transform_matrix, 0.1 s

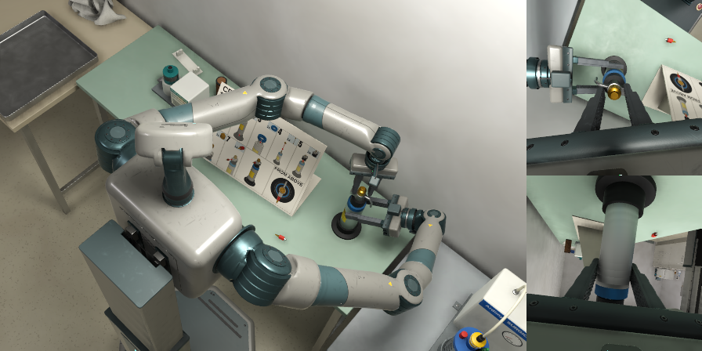R 584 -211 136, -32 89 -34, -94 -34 0, 57. L 586 -218 257, 0 1 -100, -60 80 1, 37. Base. Camera -309 -488 1761, 41 30 -86, 67 -74 7
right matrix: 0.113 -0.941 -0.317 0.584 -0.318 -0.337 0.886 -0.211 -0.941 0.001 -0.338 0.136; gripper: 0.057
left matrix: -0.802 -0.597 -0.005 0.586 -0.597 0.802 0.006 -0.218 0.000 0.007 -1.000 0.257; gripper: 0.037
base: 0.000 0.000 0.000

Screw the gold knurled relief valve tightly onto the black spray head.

right matrix: 0.118 -0.942 -0.315 0.585 -0.321 -0.336 0.885 -0.212 -0.940 -0.003 -0.342 0.136; gripper: 0.044
left matrix: -0.802 -0.598 -0.002 0.587 -0.598 0.802 0.003 -0.218 0.000 0.004 -1.000 0.257
